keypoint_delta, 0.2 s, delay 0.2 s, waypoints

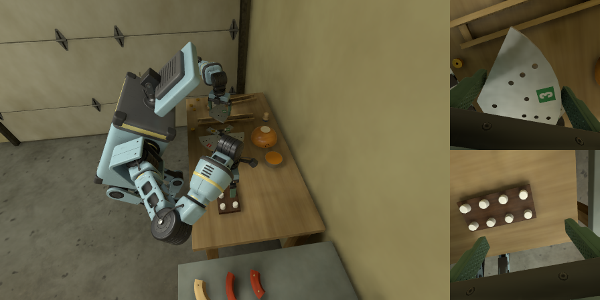R 18 744 497, 1 100 0, 14 0 -99, 110. L -32 803 1034, 1 100 1, 93 0 -36, 106. Base. Camera 1769, 0 74 67, 100 0 0

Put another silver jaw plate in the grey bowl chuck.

R501500500498501499498500499 L514499477497500529501500474 B500499500
